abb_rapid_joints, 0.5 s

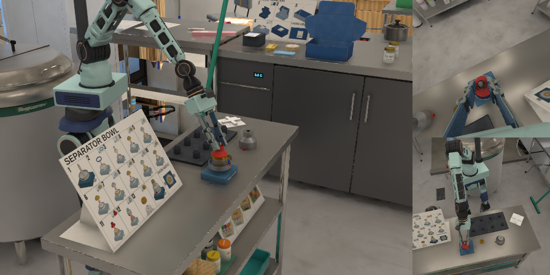R joints 34 40 11 101 -41 9 -143, 620 -281 132, 48 -23 -85, -43 -90 0, 30. Torso joints 438. Base. Camera 965 -1818 864, -22 88 -41, 97 24 0
MoveAbsJ [33.9,40.1,11.2,101.0,-41.1,9.5,-143.3], vmax, fine, tool0;
g_MoveTo 30.2;
Set_torso [437.8];
Set_base [0.0,0.0,0.0];

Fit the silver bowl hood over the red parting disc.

MoveAbsJ [33.1,40.8,10.1,101.1,-41.4,8.5,-142.7], vmax, fine, tool0;
g_MoveTo 52.4;
